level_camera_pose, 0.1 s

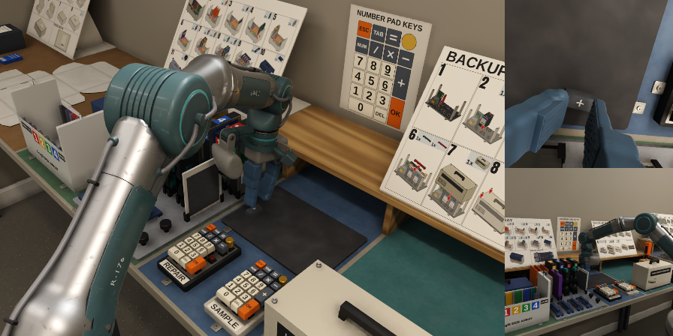R -2 654 831, -13 99 -11, -76 -17 -62, 21. Base. Camera 699, 0 57 82, 100 0 0
R500663458487599489424483438021 B500500500

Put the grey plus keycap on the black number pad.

R500664458487599489423484438021
